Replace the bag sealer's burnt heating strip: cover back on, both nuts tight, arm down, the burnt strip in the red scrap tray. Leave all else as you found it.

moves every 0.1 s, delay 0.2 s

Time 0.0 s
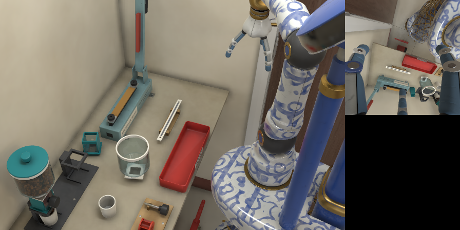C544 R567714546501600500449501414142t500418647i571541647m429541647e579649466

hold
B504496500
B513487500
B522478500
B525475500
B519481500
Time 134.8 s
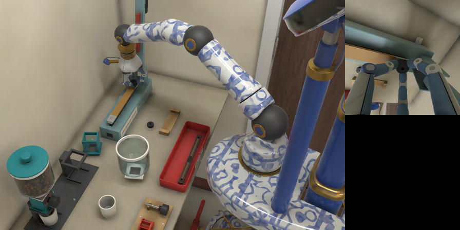C544 R459780590505599513559487580022t500482645i516509647m483511647e520695538

R501500500503549506500
R501500500502531503500
R500500500501511501500
Rt500509497i483494491m514491492
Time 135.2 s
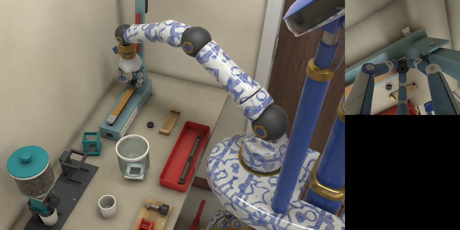C544 R459780590504599513599494514022t500481645i516509647m483510646e518694535

Rt500507498i485495493m512492494
Rt500505498i489496494m509494495
Rt500502499i496499498m503498499
R500499500500499499500t500500499i501500500m500499500
R500495499500495499500t500499500i501500500m499500500
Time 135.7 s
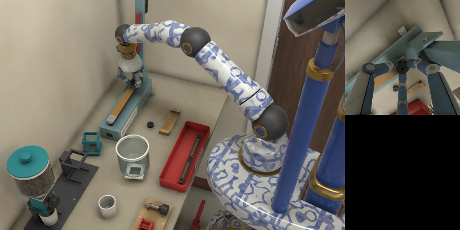C544 R459780590504599513600495504023t500481646i516510647m483510646e518694535

R499492497500488498500t500498500i501501500m499500500
R499492496499470496500t500498500i502501500m499501500
R499494496498453494500t500496500i505503500m497502500
R499497498497446493500t500496500i505503499m496502500
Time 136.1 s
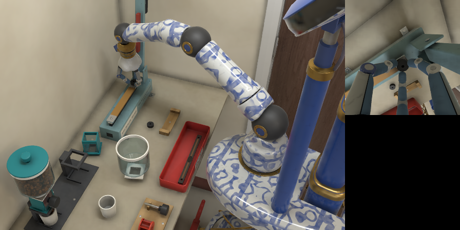C544 R459778590505599513598493519026t500479646i518511647m481511647e518693534

R499499499497444493500t500497501m497502500e507502510
R500500500497444493500t500498501
R501500500497444493500i501500500
R500500499497444493500t500499500
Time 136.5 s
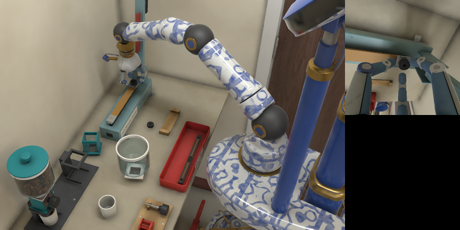C544 R458776589504599513552486584035t500475646i522513646m478513647e520692537

R500500500497444493500
R500500500497444493500
R500499500498444493500e506504509
R500499500498443493500
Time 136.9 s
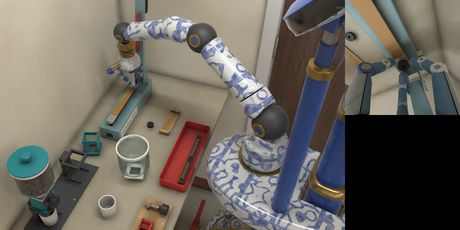C544 R458777589504599513470489595036t500474647i523513646m478513647e523693540

R501500500497444492500
R500501500497444492500
R500500500497444493500
R500499500497444493500
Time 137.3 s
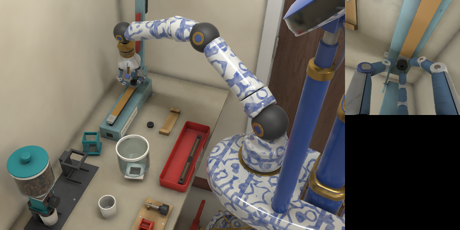C544 R458776589505599513408499539037t500474647i523513646m478513647e525695544

R500500500497444493500e506506508
R500501499497444493500
R501500500497443493500
R501501501498443493500
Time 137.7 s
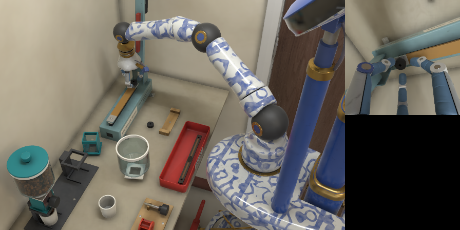C544 R458776589505599513410510457037t500474647i523513646m478513647e527697546

R501503504498447493500
R501506504498463495500
R501509503499480498500e503508506
R501507502500492499500
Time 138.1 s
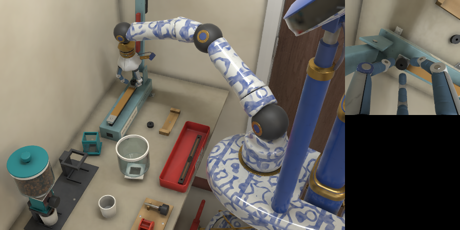C544 R459777590505599513469514406037t500474647i523513646m478513647e528700549

R501502501500498500500
hold
hold
R500500499t500503500i498499500m502498500
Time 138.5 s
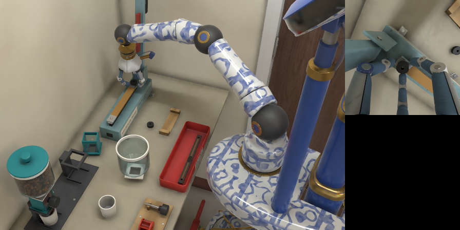C544 R459780590505599513481514403037t500474647i523513646m478513647e529702551

Rt500505500i496498500m504497500
R500499499i496498500m504497500
Rt500505500i496498500m505497500
Rt500505500i496498500m505498500
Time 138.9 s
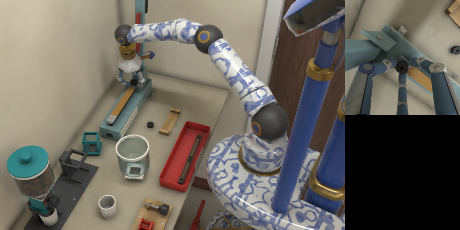C544 R459780590505599513481514403031t500477647i521512647m480511647e529702551

R500499500500504500500t500500499i496498500m505498500
R500500500501523503500t500499499i496498500m500500499
R500500500502542505500t500503499i499499500m502498499
R501500500503551506500t500509497i493497496m508494496
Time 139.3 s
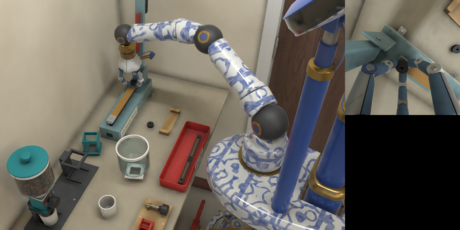C544 R459779590505599513474514404025t500478647i518510647m483511648e529702550

R500500500503553507500t500514495i487493493m515489492
R500500500502554507500t500516493i482491490m519486489e498497497
R500499500502554507500
R500499500503553507500
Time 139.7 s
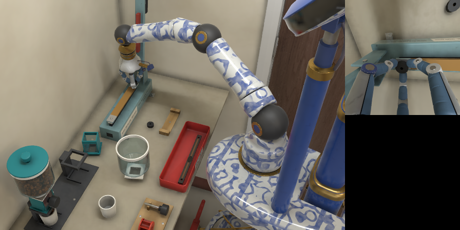C544 R459780590505599513414511450023t500480646i516509646m484511647e527699548

R500499500503553507500m517485489
R501499500502553507500m517484489
R501499500503553507500
R501500501503553506500e497498495
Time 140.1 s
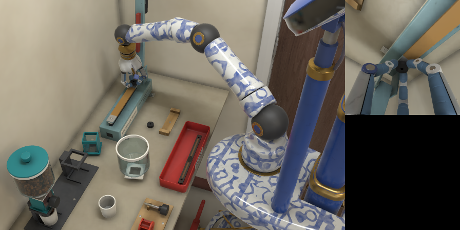C544 R459780590505599513404501528022t500481646i516509646m484512647e526697546

R501500500503553507500
R501500500503554507500i484492491m518483487
R501499500503554507500
R500499500503553507500t500512495i482491490m517482488
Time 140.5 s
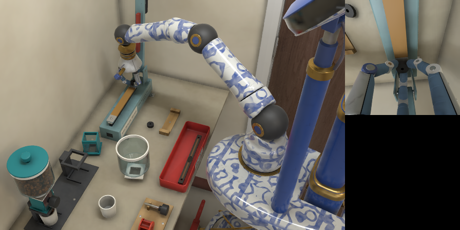C544 R459780590505599513453491588022t500482645i516510646m484512648e524696543

R501500500503553507500
R501500500503553507500e496497494
R501500500503553506500
R501500500503553506500
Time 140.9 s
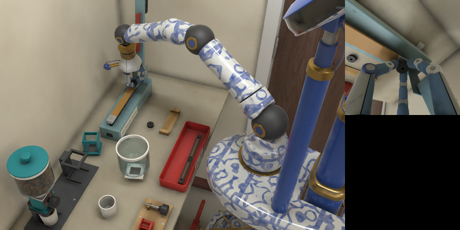C544 R459780590505599513532487594022t500482645i516510647m484512647e521695540

R501500500503553507500
R501500500503553507500
R500500499503550506500
R500500499503531503500e497499496
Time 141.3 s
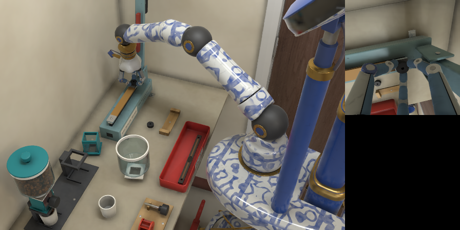C544 R459780590504599512591491541022t500481646i516510647m485511647e519694537

R500500499501511501500i481492489m515482488
hold
Rt500511495i484494491m513483490
Rt500507498i490496495m508489495
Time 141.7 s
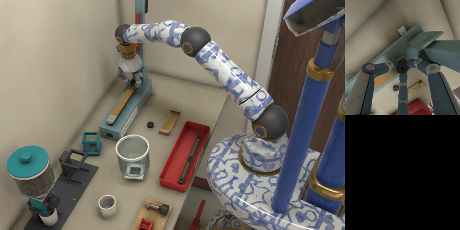C544 R459780590504599512600495504022t500481646i516510647m485511647e518694535

Rt500502500i497498499m503496499
R499499499501498499500t500499500i501500500m500501500
R499496498501495499500i501500500m499501500
R499492497500488498500t500499499i501500499
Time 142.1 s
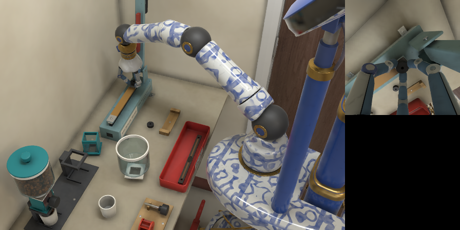C544 R459780590504599513600495504024t500480647i517511647m484511647e518694535

R499491497498470496500t500498500i501500499m498501500
R499494497498453494500t500495500i504502499m495503500
R499498498498446493500m495502500
R500499499497444493500m496501500
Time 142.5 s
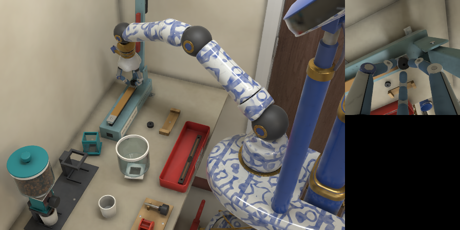C544 R459777589505599513593491537027t500478646i519511647m483512647e519693535

R500500500497444493500
R500500500497444493500t500499500i501500500
R500500499497444492500m499499500e507504510
R501500500497444492500
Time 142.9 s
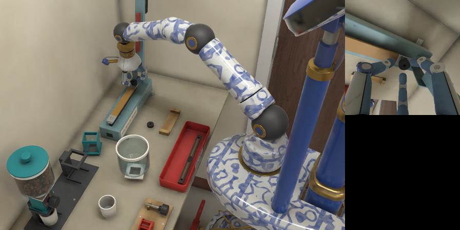C544 R458777589504599513533486593036t500474646i523514646m478514647e521692537

R500499501497444493500
R500499500497444493500
R500500500497444493500
R500501500497443493500
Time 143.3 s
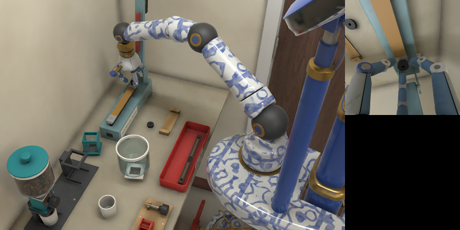C544 R458776588505599513450491586036t500474646i523513647m478513647e523694541

R500500500497443493500e506506508
R500499500497444493500
R501500500497444493500
R500500499497444493500
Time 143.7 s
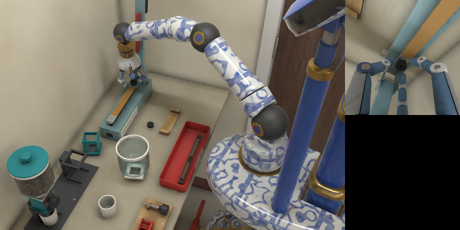C544 R458776588505599513402502519037t500474646i523513647m478513647e526696544

R500500500498444493500
R500500500498444493500e505506508
R501501501497444493500
R502503504497447493500
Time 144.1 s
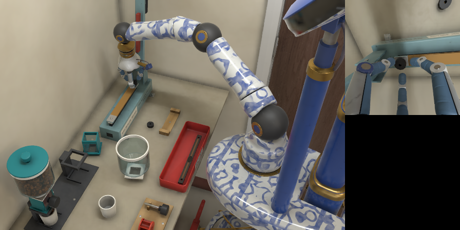C544 R458776588505599513422512439037t500474646i523513647m477513647e527698547

R501507504498462495500
R501510503499480498500
R501506501500492499500
hold
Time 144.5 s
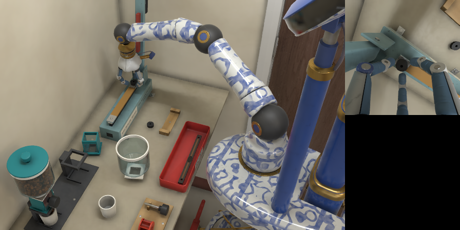C544 R459779590505599513477514404037t500474646i523513647m477513647e529701550

hold
hold
R500500501t500502500i498499500m503498500
R499500501t500504500i496498500m505497500
Rt500504500
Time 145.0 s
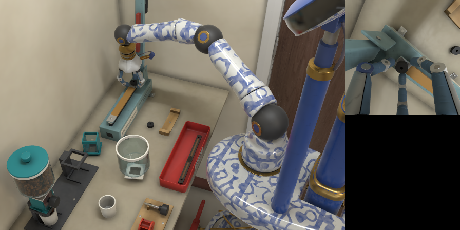C544 R459780590505599513481514403037t500474646i523513647m477513647e529702550

Rt500504500i496498500m505497499
Rt500504500i496497500m505497499
R501499500500504501500t500504500i496497500m505497500
R501499500501522503500t500499500i496497500m501500500
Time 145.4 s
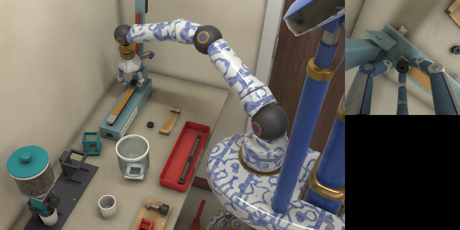C544 R459780590505599513481514403028t500478646i519511647m482510647e529702550

R500500500502542505500t500504498i494497497m507496497
R500500501503552506500t500510495i488494493m513492492
R500500501503553507500t500515493i482492489m518488488e498497497
R500500500503553507500i483492491m517488489
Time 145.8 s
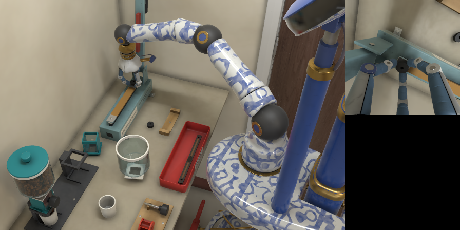C544 R459780590505599513450514415025t500478647i518509647m483510647e528701549

R501499500503553507500
R500499500502553507500t500512495i483493492
R500499500502553507500
R500499500503554507500
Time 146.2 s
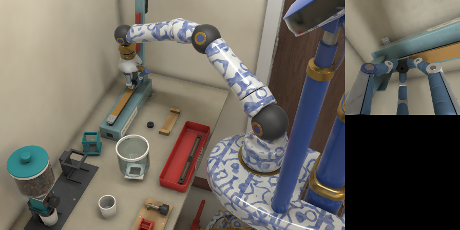C544 R459780590505599513403508478022t500481645i517509646m484510646e527699547

R500499500503554507500e497496495
R500499501503553507500
R500499501503553507500m517487489
R500499500503553507500
